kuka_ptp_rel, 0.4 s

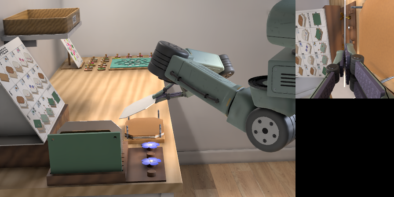R joints 12 110 105 95 124 114 -29, 714 -366 133, 83 36 -41, -40 -13 -91, 1. Torso joints 592. Base. Camera -13 1129 587, 44 -86 -27, -89 -45 -3

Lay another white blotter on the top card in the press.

PTP_REL {A1 5.69, A2 0.24, A3 5.04, A4 -4.76, A5 -2.37, A6 1.19, A7 -5.20}
GRIP(0.0)
SET_torso({t1 0.9})
